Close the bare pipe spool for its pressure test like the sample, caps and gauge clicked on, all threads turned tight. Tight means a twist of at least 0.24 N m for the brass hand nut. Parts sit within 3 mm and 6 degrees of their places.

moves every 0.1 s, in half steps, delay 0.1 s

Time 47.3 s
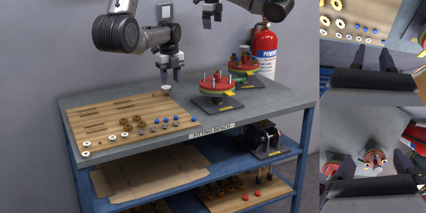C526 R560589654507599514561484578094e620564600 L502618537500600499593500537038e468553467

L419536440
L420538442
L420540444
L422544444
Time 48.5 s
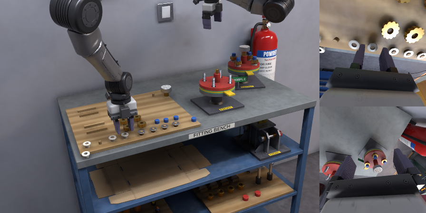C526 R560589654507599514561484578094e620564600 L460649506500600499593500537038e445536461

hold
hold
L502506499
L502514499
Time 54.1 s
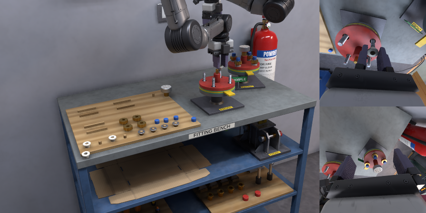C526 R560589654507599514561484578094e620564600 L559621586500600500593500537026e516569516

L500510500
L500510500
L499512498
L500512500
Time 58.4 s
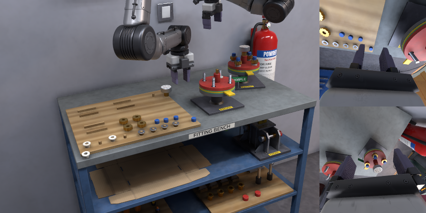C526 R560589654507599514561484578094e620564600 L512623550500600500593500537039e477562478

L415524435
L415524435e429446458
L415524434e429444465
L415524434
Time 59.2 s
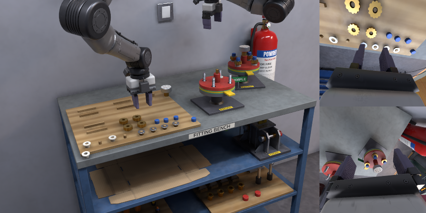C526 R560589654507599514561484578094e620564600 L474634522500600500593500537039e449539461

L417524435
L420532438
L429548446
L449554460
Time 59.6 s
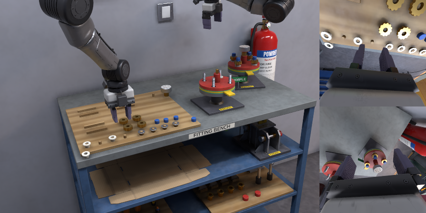C526 R560589654507599514561484578094e620564600 L456639508500600500593500537039e440529459

L475548481
L492534494
hold
hold
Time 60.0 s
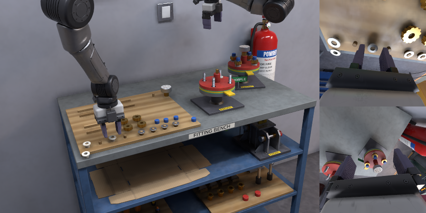C526 R560589654507599514561484578094e620564600 L449649502500600500593500537039e441533462

L500500500
hold
L500504500
L500510500
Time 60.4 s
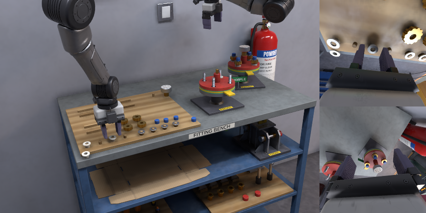C526 R560589654507599514561484578094e620564600 L449650502500600500593500537039e441533462

L500514500
L503514501
L500510500
hold
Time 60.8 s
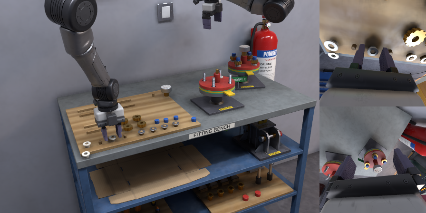C526 R560589654507599514561484578094e620564600 L449653502500600500593500537039e442535463

hold
L500500500500500500479
hold
hold
hold
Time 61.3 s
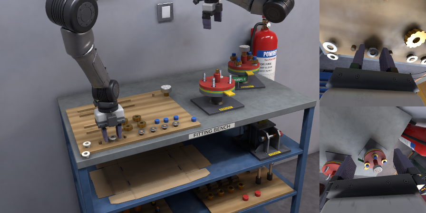C526 R560589654507599514561484578094e620564600 L449653502500600500593500537038e442535463

hold
hold
hold
hold
L500484500
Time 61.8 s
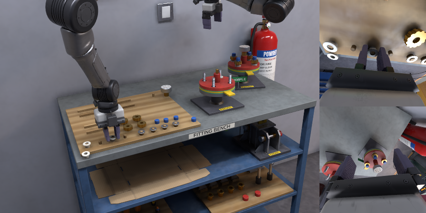C526 R560589654507599514561484578094e620564600 L449653502500600500593500537026e442535463

L503466501
L517446513
L535432530
L556434547
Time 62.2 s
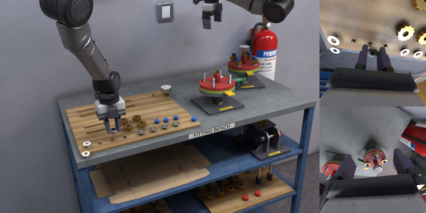C526 R560589654507599514561484578094e620564600 L450646503500600500593500537026e440531461

L568446558e508508499
L576458563
L576464565
L577468567
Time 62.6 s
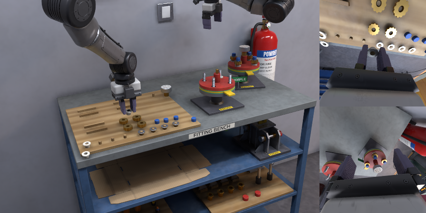C526 R560589654507599514561484578094e620564600 L464634515500600500593500537026e442532460

L580472568
L580474568
L579476566
L579476566
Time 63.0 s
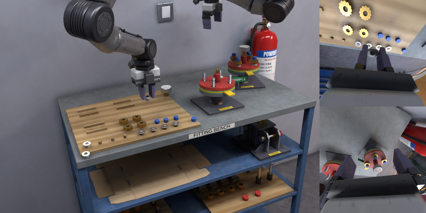C526 R560589654508599514561484578094e620564600 L483627531500600500593500537026e452543463

L580476568
L579476566
L579478566
L579478566e562548559
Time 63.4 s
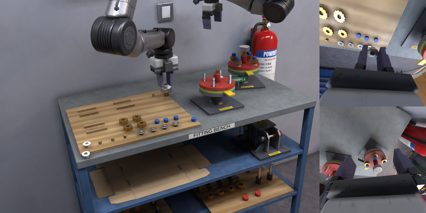C526 R560589654507599514561484578094e620564600 L499622544500600500593500537026e466556472

L580478568
L580478568
L581480566
L581484566
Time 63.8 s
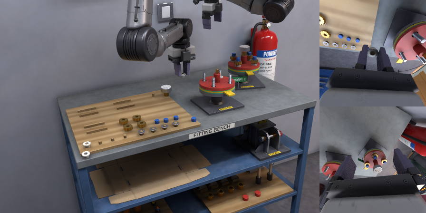C526 R560589654507599514561484578094e620564600 L518617560500600500593500537026e480566485

L579488566
L578498565
L571508561
L547518541e533506548
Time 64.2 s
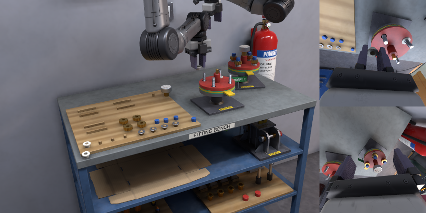C526 R560589654508599514561484578094e620564600 L535615575500600499593500537026e496571500

L523524520
L508520504
L503510501
hold
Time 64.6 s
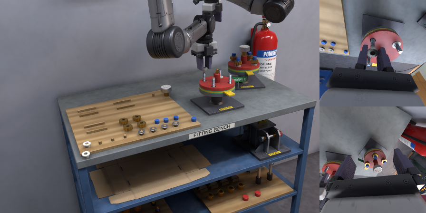C526 R560589654507599514561484578094e620564600 L541619579500600500593500537026e501571507

hold
hold
L499502498
hold
hold
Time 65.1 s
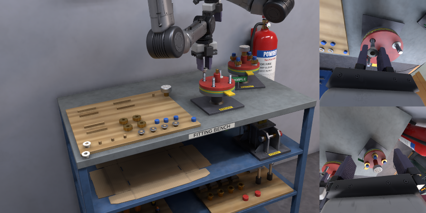C526 R560589654507599514561484578094e620564600 L540620579500600500593500537026e501571507

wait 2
L499502503
L499504503
L501506502
L500508500
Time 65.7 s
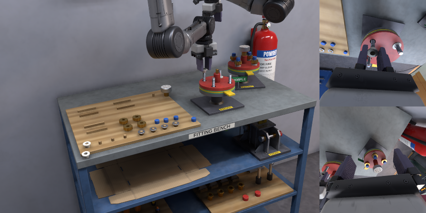C526 R560589654507599514561484578094e620564600 L540620579500600500593500537026e501571508

L500510500
L500512500
L500512500
L500510500
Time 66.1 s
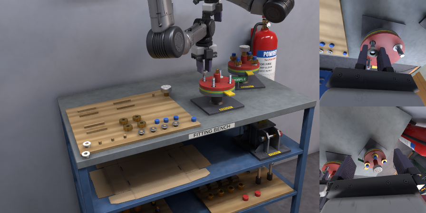C526 R560589654507599514561484578094e620564600 L540623579500600500593500537026e501571508

L500510500
L500512500
L500512500
L500510500
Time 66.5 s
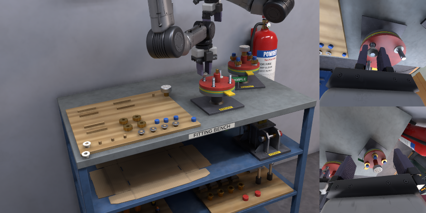C526 R560589654507599514561484578094e620564600 L540625579500600500593500537026e501571508

L500510500
L500512500
L500512500
L500510500
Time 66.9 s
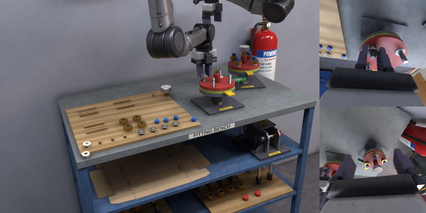C526 R560589654507599514561484578094e620564600 L540628579500600500593500537026e501571508

L500510500
L500512500
L500512500
L500510500
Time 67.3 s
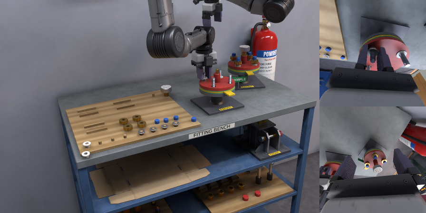C526 R560589654507599514561484578094e620564600 L540630579500600500593500537026e501571508

L500510500
L500512500
hold
hold
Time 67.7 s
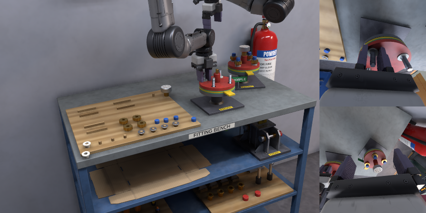C526 R560589654507599514561484578094e620564600 L540633579500600500593500537026e501571509

L500500500500500500510
hold
hold
hold
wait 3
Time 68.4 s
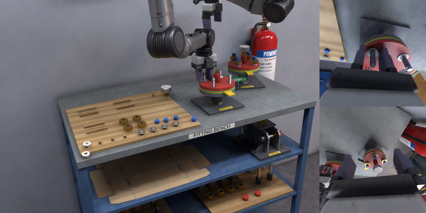C526 R560589654507599514561484578094e620564600 L540633579500600500593500537036e501571509

L500486500
L499468498
L494442496
L489418491500500500503
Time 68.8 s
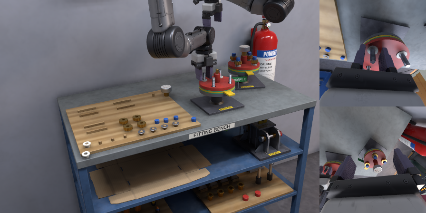C526 R560589654507599514561484578094e620564600 L540629579500600500593500537036e501571508

L472412478e475498475
L454422465
L433452451
L424484441
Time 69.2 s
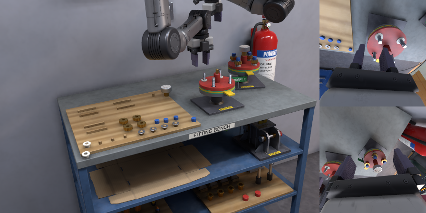C526 R560589654507599514561484578094e620564600 L534611574500600500593500537039e496571502

L417508435
L415520435
L416526437
L418528439
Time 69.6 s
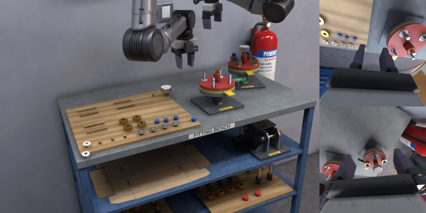C526 R560589654507599514561484578094e620564600 L519611563500600500593500537039e482567487

L418528439e426456442
L418528439e425452445
L418526439
L418526437
